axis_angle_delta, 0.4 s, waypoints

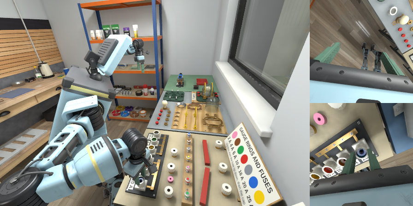R 215 -496 913, -1 1 -100, -79 -61 0, 32. L 478 282 1157, 0 0 -100, 0 -100 0, 110. Base. Camera 164 -874 1461, 30 83 -47, 93 -37 -6

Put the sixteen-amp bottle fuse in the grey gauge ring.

right position: 0.1 0.0 0.3; rotation: 0.48 0.87 0.05 0.1; gripper: 3.2
left position: 0.0 0.0 0.0
base: 0.0 0.0 0.0
